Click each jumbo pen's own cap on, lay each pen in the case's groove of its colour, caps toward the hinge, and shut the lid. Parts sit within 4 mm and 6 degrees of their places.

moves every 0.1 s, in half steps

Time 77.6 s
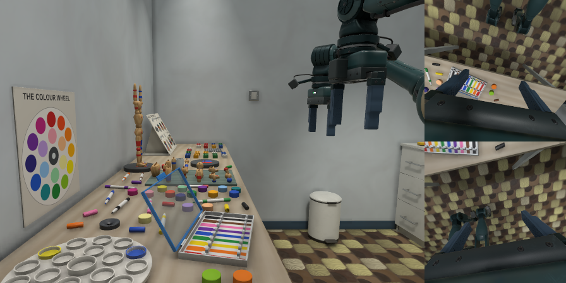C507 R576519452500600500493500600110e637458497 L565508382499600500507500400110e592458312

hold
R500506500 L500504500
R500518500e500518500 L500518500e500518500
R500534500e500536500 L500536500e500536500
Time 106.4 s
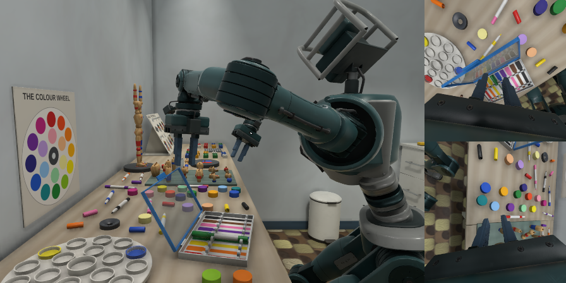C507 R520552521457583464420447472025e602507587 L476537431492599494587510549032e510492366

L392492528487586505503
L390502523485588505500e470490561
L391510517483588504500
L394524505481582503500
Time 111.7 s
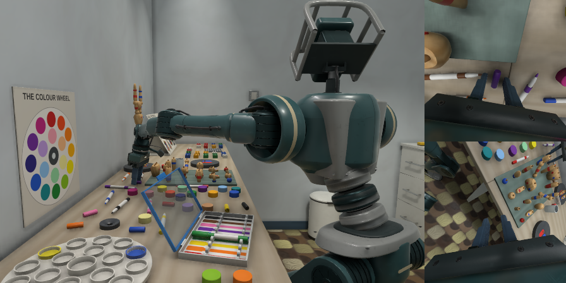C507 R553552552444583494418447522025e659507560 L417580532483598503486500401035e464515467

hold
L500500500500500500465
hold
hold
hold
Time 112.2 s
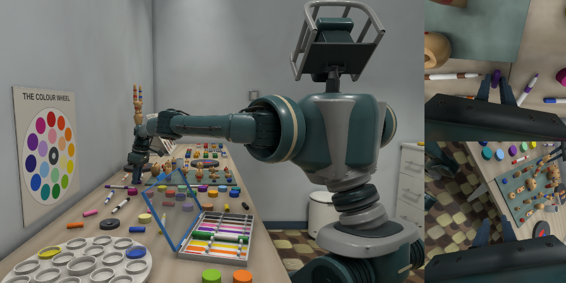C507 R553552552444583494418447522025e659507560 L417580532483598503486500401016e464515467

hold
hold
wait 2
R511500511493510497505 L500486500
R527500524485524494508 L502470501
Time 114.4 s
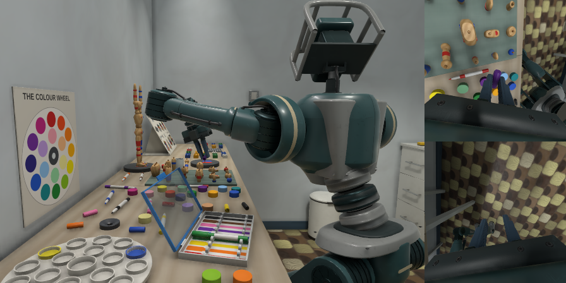C507 R618552611487599498587512548033e672504554 L494551526535594498590465474014e460499453

R576502571494584482500 L619500490471442477500
R569502564498576484500 L606500491472448479500
R553500550501558487500 L581502493477460484500
R535500534501538492500 L554502497485472489500e506492511
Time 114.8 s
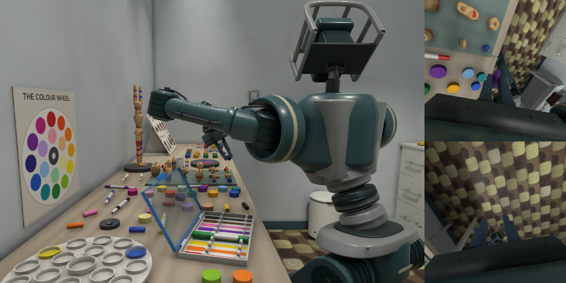C507 R632552624498600499600502495033e666502557 L516552524550587496586451516014e461499456

R516500518500518494500 L529500499492486494500e504492506
hold
hold
hold
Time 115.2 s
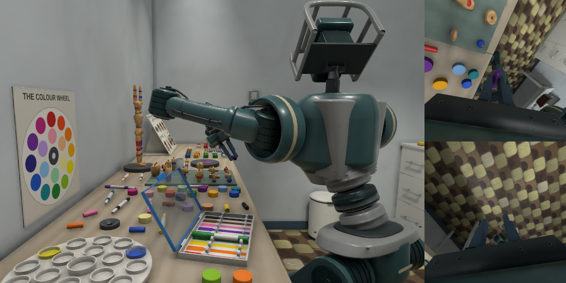C507 R635552626500600499599500487033e664502558 L519552524552585496583450523014e462498457

hold
R500500500 B499499505
B498498512
B497496521
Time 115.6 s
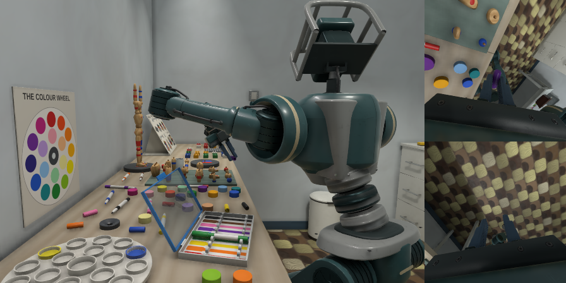C507 R631552627500600500599500489033e663502559 L518552522552585497583450525014e462498455

B496495530
B495494538
B494493546
B494491553
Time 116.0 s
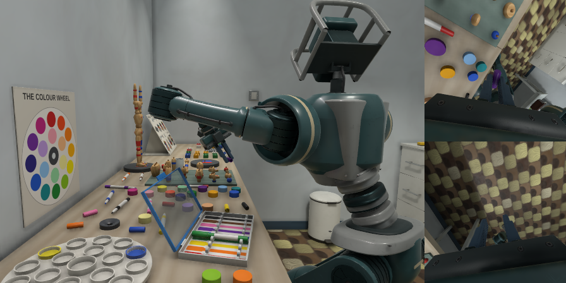C507 R613552630500600500600500501033e654502566 L514552512552585504579450534014e465498441

B493490560
B492489566
B491488571
B490487575
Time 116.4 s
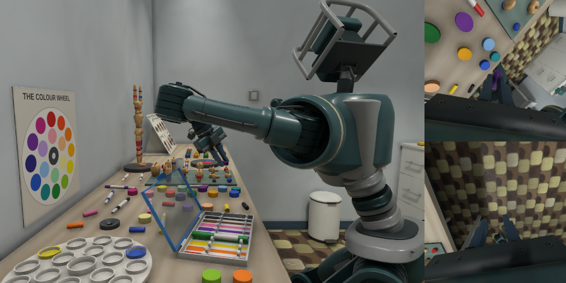C507 R582552631500600500598500521033e636502576 L508552496550585514571450549014e475498417

B490486579
B490486582
B490486583
B490486583
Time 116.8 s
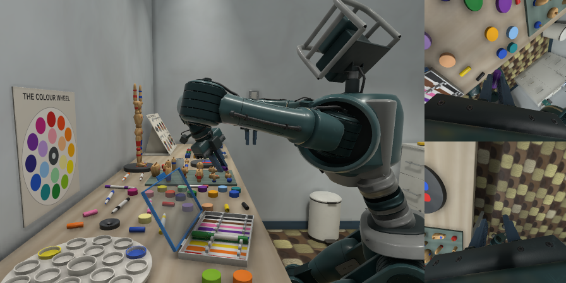C507 R546552624501600500590500544033e611502583 L507552475546585526557450565014e493498390

B490485584
B490486583
B490486580
B490487577
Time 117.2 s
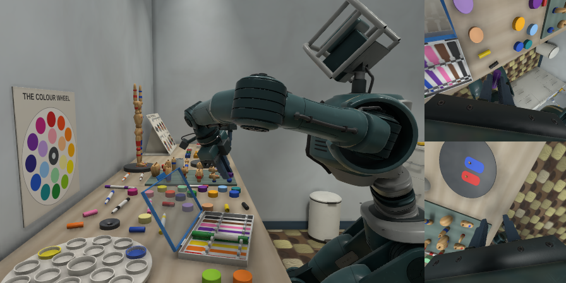C507 R512552608501600500576500565033e585502584 L510552454538585536539450577014e517498368

B491488573
B492489568
B492489563
B493490556
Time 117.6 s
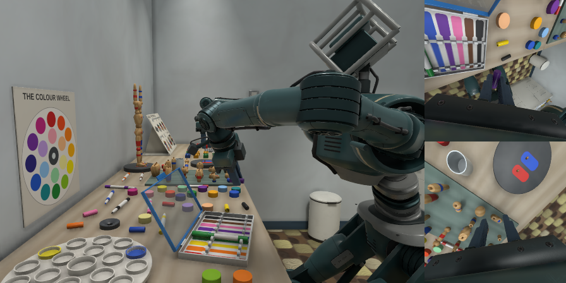C507 R488552589501600500562500578033e564502580 L517552438530585543524450583014e542498355

B493492549
B494493542
B496495533
B497496525
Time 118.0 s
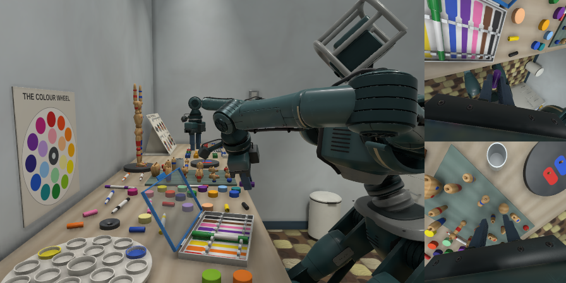C507 R476552576500600500553500585033e551502575 L522552429525585546514450585014e558498349

B498497516
B499499508
B504498508
B512495520
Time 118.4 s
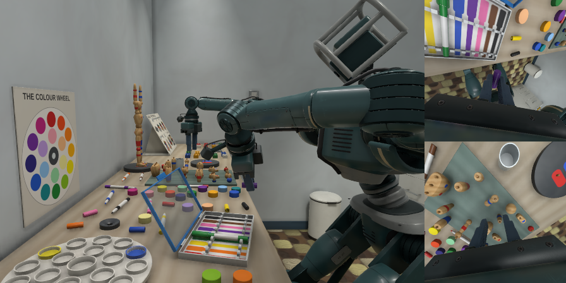C507 R472552572500600500550500587033e547502574 L523551427523585547511450586014e562498348

B523491537
B532488552
R498502499500500500500 B539486562
B542484567
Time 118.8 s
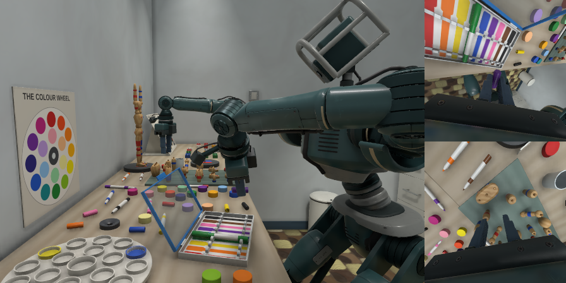C507 R441552550500600500535500594033e520502565 L514552415516585550497450587014e566498344

B543484569
B540485566
B535488557
B527490544
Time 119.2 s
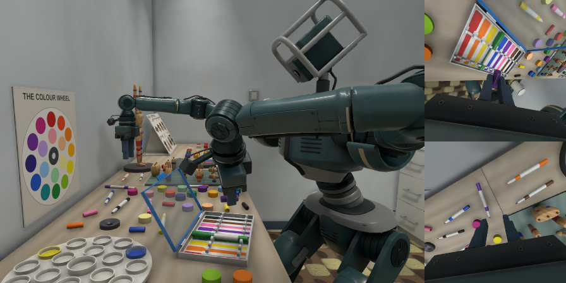C507 R413552523500600500519500598033e484502548 L508552401507585552483450585014e571498339

R502498501 B517493528
B507497512
hold
hold
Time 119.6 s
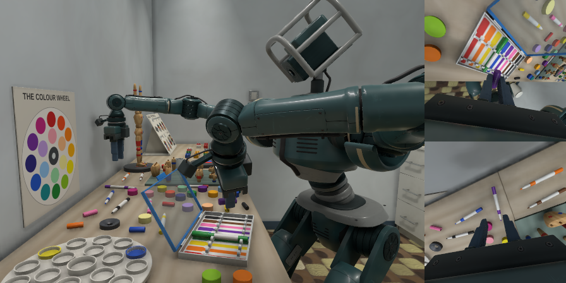C507 R406552513500600500514500599033e475502542 L507552397505585552478450584014e573498338

hold
hold
hold
R499514502
R500530504
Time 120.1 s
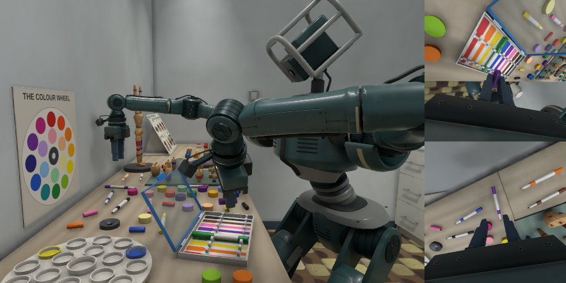C507 R406553513500600500514500599033e475503542 L507552397505585552479450584014e573498338

R501552507 L499500502
R501562507
R501556507 L499500502
R500538504
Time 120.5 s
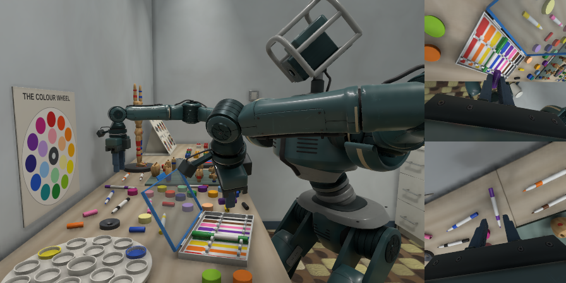C507 R406564515500600500514500599033e475507544 L507552397505585552478450584014e573498338

R499520502
hold
hold
hold
hold
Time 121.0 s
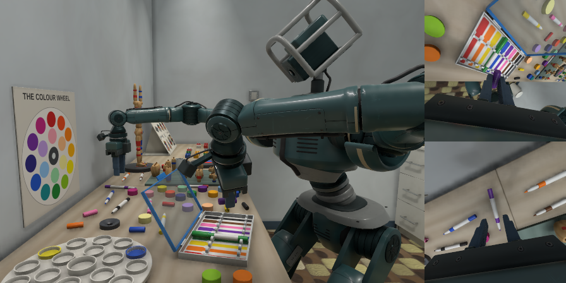C507 R406567515500600500514500599033e475508544 L507552397505585552478450584014e573498338

R500510500
R500524500
R502540501
R502550501
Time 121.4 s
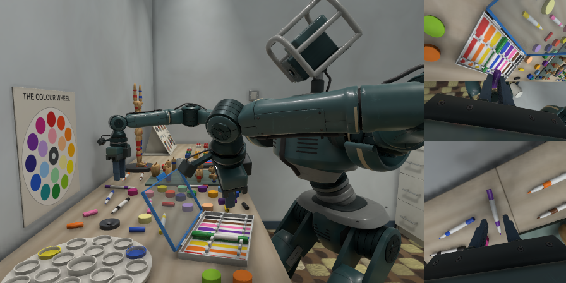C507 R406573515500600500514500599033e475510544 L507552397505585552478450584014e573498338

R500548500
R500540500e496506494
R500528500e499504497
R500514500e497502497
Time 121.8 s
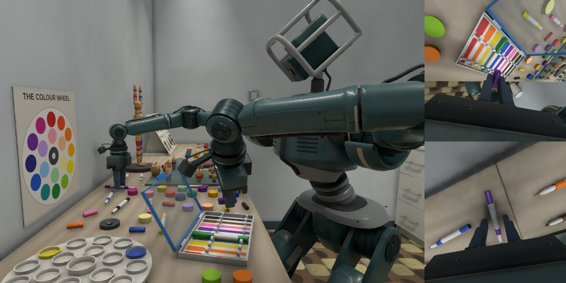C507 R406580515500600500514500599033e474512543 L507552397505585552478450584014e573498338

R500508500e500504500
hold
hold
R502500501500500500467
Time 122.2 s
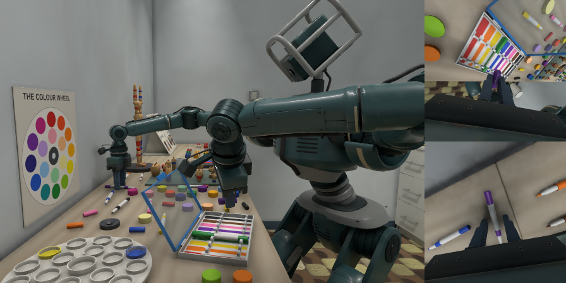C507 R406581515500600500514500599033e474513543 L507552397505585552478450584014e573498338

hold
hold
hold
hold
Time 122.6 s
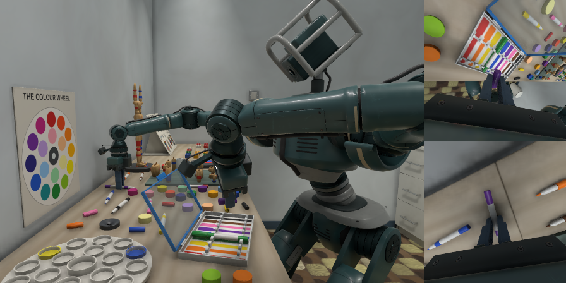C507 R406581515500600500514500599011e474513544 L507552397505585552478450584014e573498338

hold
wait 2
R500486500 L498498504
R501470498500498500500 L495496507
R507448494498492499500 L491494511500502500500
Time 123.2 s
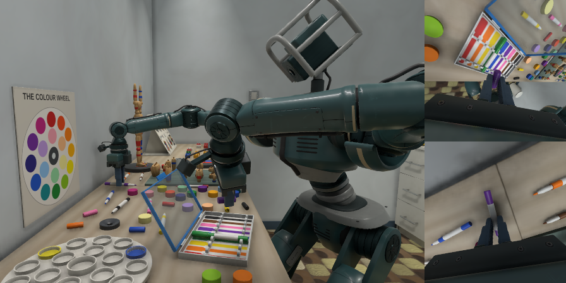C507 R406577515500600500513500599011e475512544 L506551398505585552479450584014e572498339

R517432485498484499500 L487492514502504501500
R538424471496468500500 L484490517502504501500
R560426456492450499500 L484490517502504501500
R576430443489438500500e528478538 L485490520
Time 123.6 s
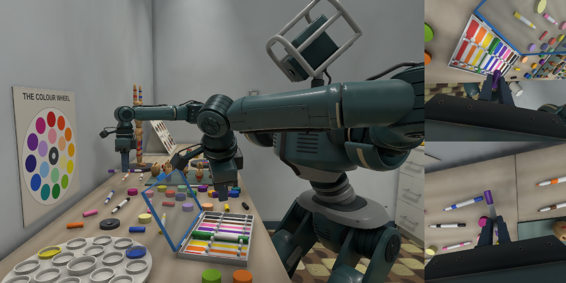C507 R416561508500600496485504599011e478507550 L503549402506585553481449584014e568497341

R584434435488430502500 L485490520500504500500
R590434432488426503500 L486488518500504500500
R590436432485424505500 L484488517502504501500
R592444430487424505500 L484490517502504501500
